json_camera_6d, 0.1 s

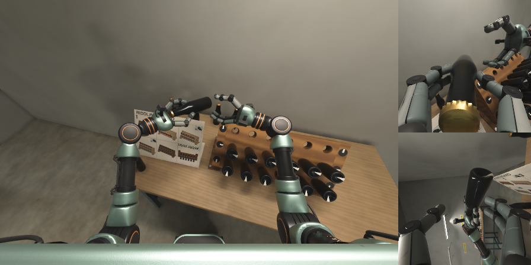R 68 -101 586, -90 -36 24, -5 63 77, 73, tips 0 -45 146, 12 45 147, -12 45 147. L -47 -93 605, 78 -42 46, 59 75 -31, 42, tips 0 29 145, 12 -30 146, -12 -30 146. Base. Head 0 52. Camera 862, 0 -62 -78
{"right": {"position": [0.068, -0.101, 0.586], "rotation": [0.425, -0.685, 0.592, -0.051, 0.635, 0.771], "gripper": 0.073, "thumb": [0.000, -0.045, 0.146], "index": [0.012, 0.045, 0.147], "middle": [-0.012, 0.045, 0.147]}, "left": {"position": [-0.047, -0.093, 0.605], "rotation": [0.214, -0.508, -0.834, 0.587, 0.750, -0.305], "gripper": 0.042, "thumb": [0.000, 0.029, 0.145], "index": [0.012, -0.030, 0.146], "middle": [-0.012, -0.030, 0.146]}, "base": [0.000, 0.000, 0.000], "head": [0.000, 0.900]}

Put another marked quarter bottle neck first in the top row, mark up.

{"right": {"position": [0.064, -0.108, 0.588], "rotation": [0.441, -0.701, 0.561, -0.042, 0.608, 0.793], "gripper": 0.073, "thumb": [0.000, -0.046, 0.146], "index": [0.012, 0.045, 0.147], "middle": [-0.012, 0.045, 0.147]}, "left": {"position": [-0.039, -0.108, 0.584], "rotation": [0.137, -0.425, -0.895, 0.600, 0.754, -0.267], "gripper": 0.027, "thumb": [0.000, -0.003, 0.131], "index": [0.012, -0.004, 0.137], "middle": [-0.012, -0.003, 0.138]}, "base": [0.000, 0.000, 0.000], "head": [-0.002, 0.900]}
